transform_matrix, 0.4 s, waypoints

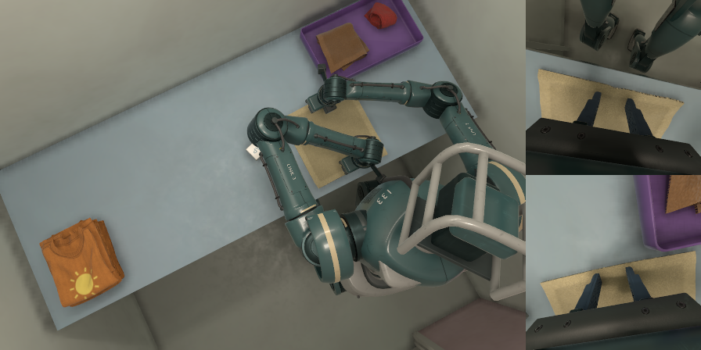R 474 62 818, 14 4 -99, 21 -98 -1, 44. L 247 14 830, 0 1 -100, -21 98 1, 44. Base. Camera 129 351 2061, 13 -4 -99, -25 -97 0
right matrix: 0.968 0.211 0.138 0.474 0.207 -0.977 0.043 0.062 0.144 -0.013 -0.989 0.818; gripper: 0.044
left matrix: -0.978 -0.209 -0.003 0.247 -0.209 0.978 0.009 0.014 0.001 0.010 -1.000 0.830; gripper: 0.044
base: 0.000 0.000 0.000

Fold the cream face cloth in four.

right matrix: 0.968 0.211 0.138 0.474 0.207 -0.977 0.043 0.062 0.144 -0.013 -0.989 0.817
left matrix: -0.978 -0.209 0.000 0.247 -0.209 0.978 0.007 0.012 -0.001 0.007 -1.000 0.826
